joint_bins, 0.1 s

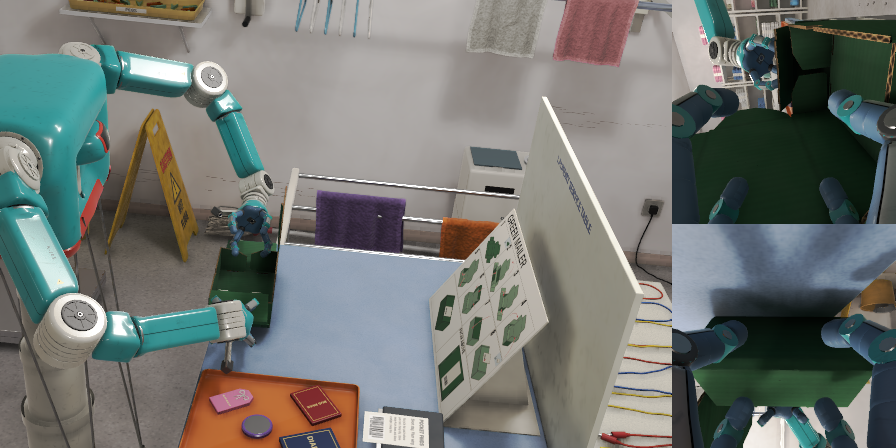R joints 34 57 -51 93 117 -49 -121, 435 -197 58, 5 81 -59, -69 46 57, 66, tips 0 -39 123, 40 0 123, 0 40 123, -40 0 123. L joints 73 40 -113 77 -143 -51 -104, 453 49 104, -5 -99 -15, -66 14 -73, 77, tips 0 45 123, 46 0 123, 0 -46 124, -46 0 123. Torso joints 559. Base. Camera 481 -1591 1087, 9 87 -49, 99 -5 9

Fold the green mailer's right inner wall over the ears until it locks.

128 128 128 128 128 128 128 134 128 128 128 128 128 128 128 128 128 128 128 128 128 128 128 128 128 128 128 179 128 128 128 128 128 128 128 128 128 128 128 128 128 128 128 128
